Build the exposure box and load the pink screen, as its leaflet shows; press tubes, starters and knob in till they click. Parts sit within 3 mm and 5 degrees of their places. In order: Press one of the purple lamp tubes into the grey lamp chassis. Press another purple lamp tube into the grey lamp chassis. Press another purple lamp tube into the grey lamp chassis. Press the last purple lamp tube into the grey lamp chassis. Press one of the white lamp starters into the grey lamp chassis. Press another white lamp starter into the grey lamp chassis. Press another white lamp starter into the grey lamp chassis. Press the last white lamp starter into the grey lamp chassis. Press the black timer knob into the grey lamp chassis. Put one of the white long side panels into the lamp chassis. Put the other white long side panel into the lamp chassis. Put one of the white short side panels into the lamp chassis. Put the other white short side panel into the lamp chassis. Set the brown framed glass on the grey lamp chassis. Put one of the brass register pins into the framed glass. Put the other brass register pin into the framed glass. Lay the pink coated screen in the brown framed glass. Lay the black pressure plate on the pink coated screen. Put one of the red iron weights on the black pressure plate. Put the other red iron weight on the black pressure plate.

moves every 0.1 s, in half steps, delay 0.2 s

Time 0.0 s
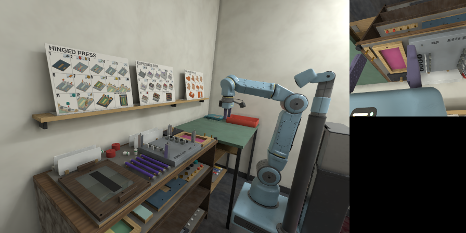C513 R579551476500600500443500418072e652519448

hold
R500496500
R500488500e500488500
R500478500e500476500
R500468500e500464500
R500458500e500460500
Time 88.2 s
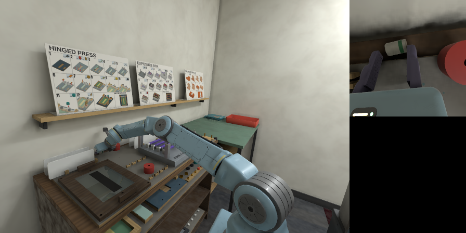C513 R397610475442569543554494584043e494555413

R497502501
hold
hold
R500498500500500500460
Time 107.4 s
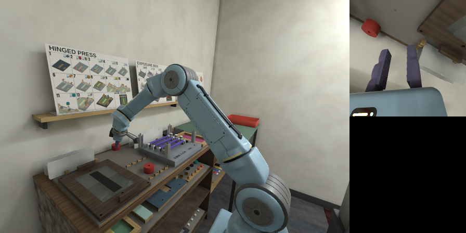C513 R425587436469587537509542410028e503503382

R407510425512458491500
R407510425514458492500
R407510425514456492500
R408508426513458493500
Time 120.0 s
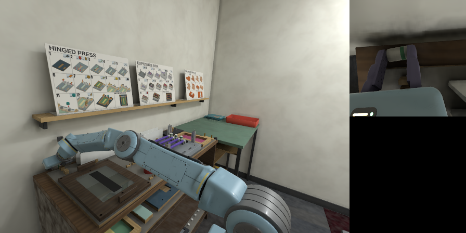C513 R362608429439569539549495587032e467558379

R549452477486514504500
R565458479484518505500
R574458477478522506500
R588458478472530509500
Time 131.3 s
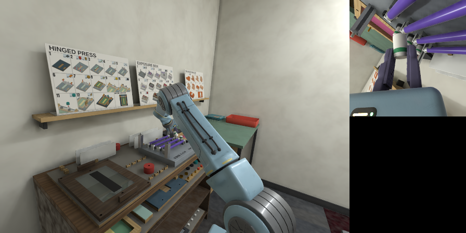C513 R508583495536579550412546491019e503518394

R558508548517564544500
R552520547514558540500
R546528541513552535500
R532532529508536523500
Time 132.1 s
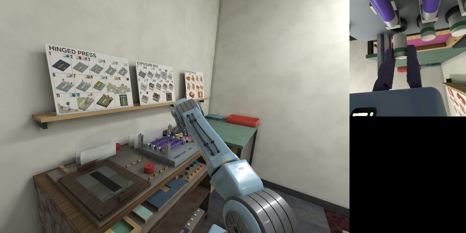C513 R525591510528587541418500557019e516533409

hold
R498498499500500500500
hold
R500500500
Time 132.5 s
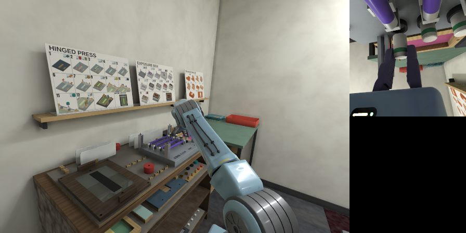C513 R525592510528587541418499557019e516533409

R500506500
R500512500
R500516500
R500516500501500498500
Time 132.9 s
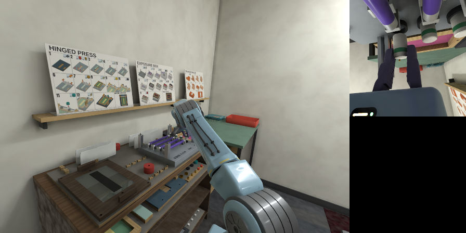C513 R525593510528587541418499557019e516534409

R500514500
R500508500
R500506500
hold
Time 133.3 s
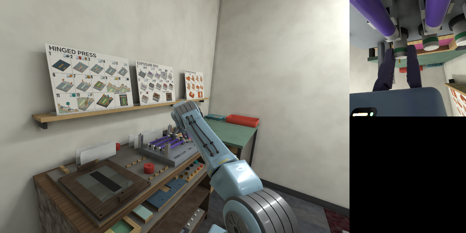C513 R525595510529586541418500557019e515535409

hold
hold
R500510500
R500518500
R500518500
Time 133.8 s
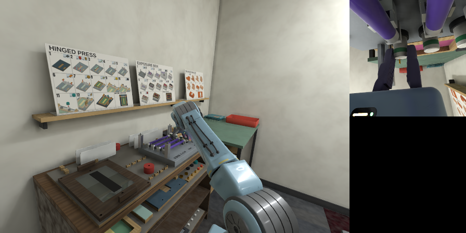C513 R525596510529586541418500557019e515535410

R500520500
hold
hold
R500512500
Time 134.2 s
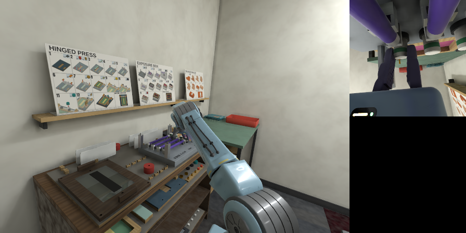C513 R525597510529586542418500557019e515535410

R500504500
R500500500
R498498499
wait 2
R500498500500500500510
R499500502500500500508
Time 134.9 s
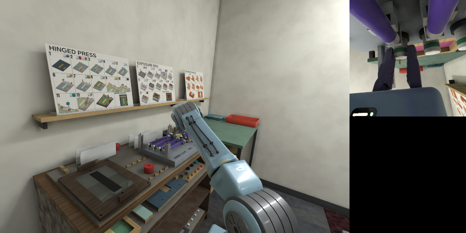C513 R525597510529586541418500557019e515535410

hold
hold
hold
hold
hold
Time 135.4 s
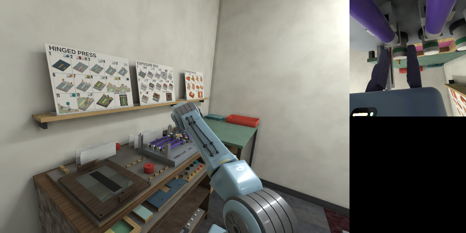C513 R525597510529586541418500557028e515536410

R498494499
R494486499
R488468500
R485452498
R487432499
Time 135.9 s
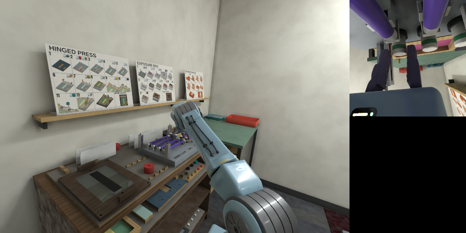C513 R524593510529586541418500557028e515535409

R489424499
R496436500
R498458499
R499478502
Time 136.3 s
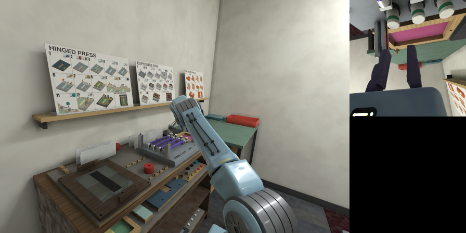C513 R522578510529586542418500557028e516531408

R499490502
R502498501
hold
hold
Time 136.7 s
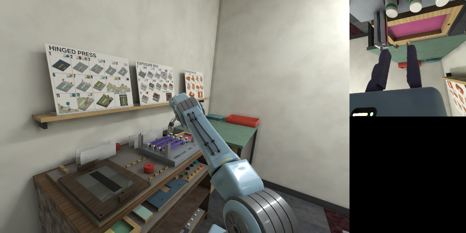C513 R522575510529586541418500557028e517530408

hold
B500497500
B500490500
B500481500
B500471500
B500461500
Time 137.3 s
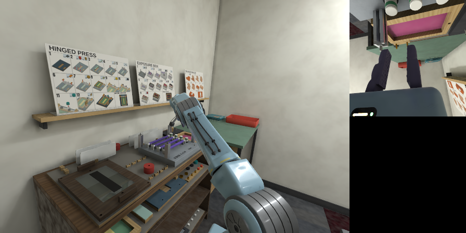C513 R524575513529586542418500557028e519530411

B500453500
B499447500
B499441500
B500438499
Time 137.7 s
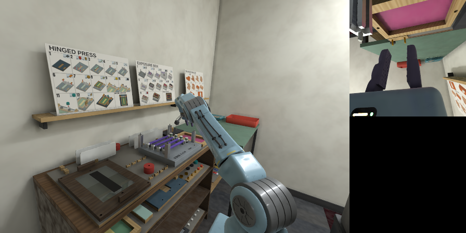C513 R533575527529586542418500557028e530530428

B500436499
B499436500
B499437500
B500440500
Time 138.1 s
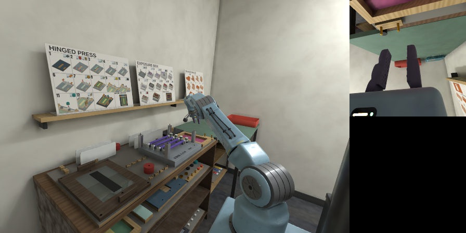C513 R550575550529586541418500558028e546530451

B500444500
B500450500
B500457500
B499464500
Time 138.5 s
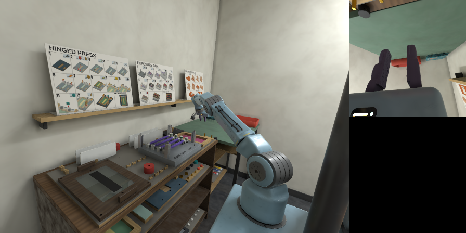C513 R565575572529586541418500557028e560530471

B499474500
B501484500
hold
hold
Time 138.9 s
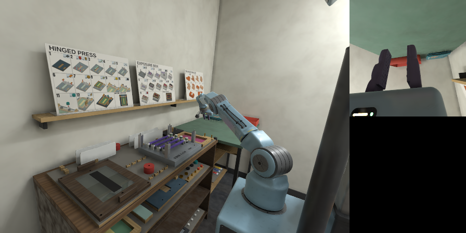C513 R573575583529586541418500557028e567530482

hold
hold
hold
hold
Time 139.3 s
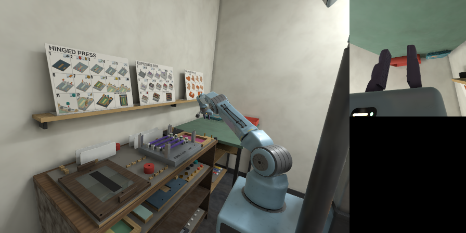C513 R573575584529586541418500557028e567530482

R509514489492494502500
R519530474483488506509
R535552453468482512500
R544568437458474518500
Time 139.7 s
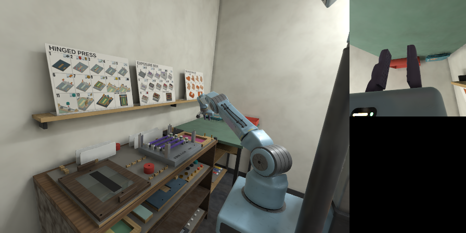C513 R575579581525589537416502554028e569528481

R551576430455468523500
R547570432458468522500
R534554448467476518500
R520534468480486512500
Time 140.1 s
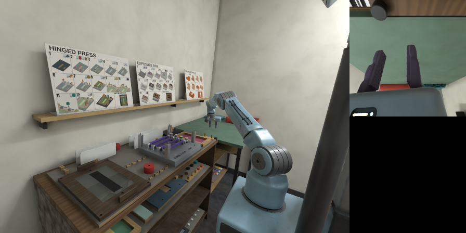C513 R585594567506599510406503533037e582524483

R512518482490492506500
R507508492
R501502498497500501500
R500500500
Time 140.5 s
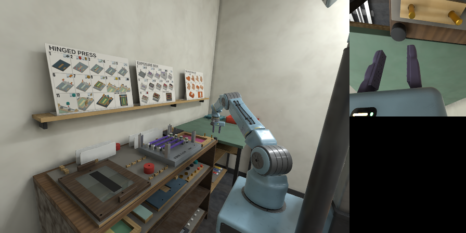C513 R588599562500600501403500526037e587525484

hold
hold
R500514500
R498528499
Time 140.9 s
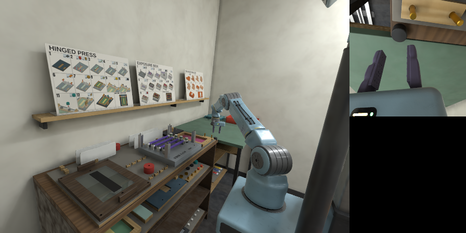C513 R588599562500600500403500526037e587525484

R498542499
R497546501
R500544500
R503536499
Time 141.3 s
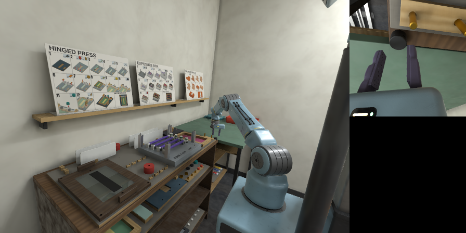C513 R588607562500600500403500526037e586529486

R505522498
R504512500
hold
hold
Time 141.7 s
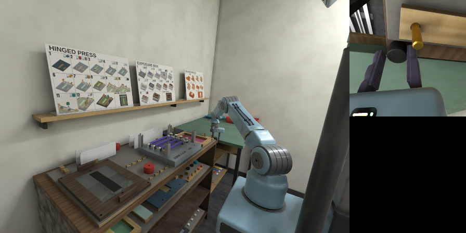C513 R589613562500600500403500526037e587531487

R500500500500498500463
hold
hold
hold
hold
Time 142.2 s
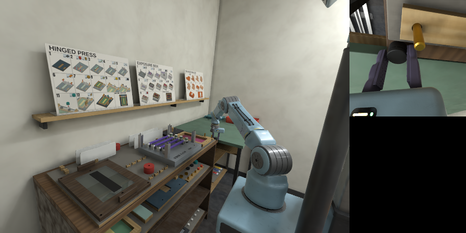C513 R589613562500600500403500525029e587531487

hold
hold
hold
R500490500
R499478497
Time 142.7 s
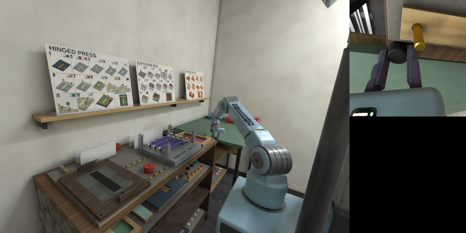C513 R589613562500600500403500525029e587531487

R497456494
R492436486500496500500
R484422471500492500500
R473420453500488500500
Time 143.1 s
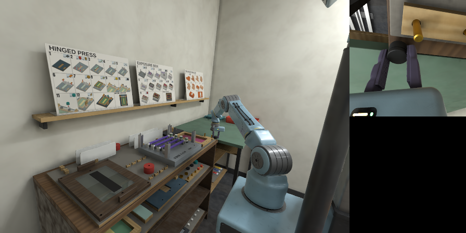C513 R588606561500600500403500525029e586525484

R461438435500482500500
R449462419500478500500
R440482407498476499500
R435496402498474499500
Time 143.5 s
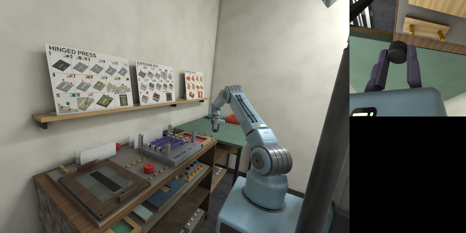C513 R582591549500600501401500514029e583508472

R433502399500472500500
R431500398500472500500
R431500398497472501500
R434502401497472501500
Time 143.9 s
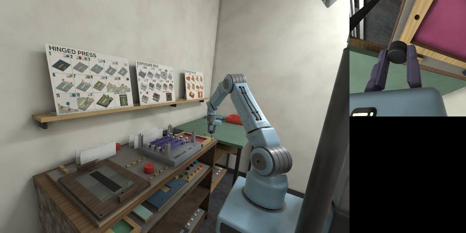C513 R568590527500600501400500493029e578495457

R433502403500472500500
R428504407500474500500
R423512420500476500500
R425518438500478500500
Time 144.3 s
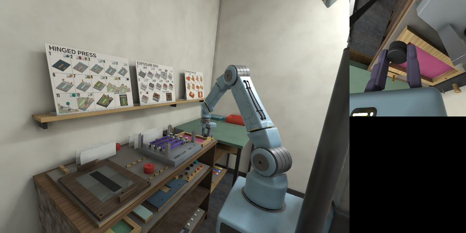C513 R553591505500600501404500472029e574488445

R440516460498484499500
R459512479498492499500
R479508493500496500500
R489504499
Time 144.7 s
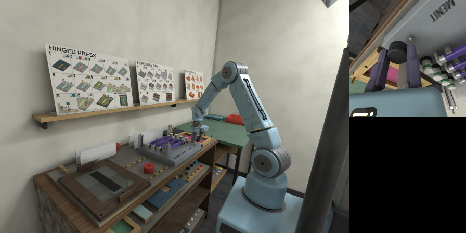C513 R538594493500600500409500459029e568488441

hold
hold
hold
R500506500
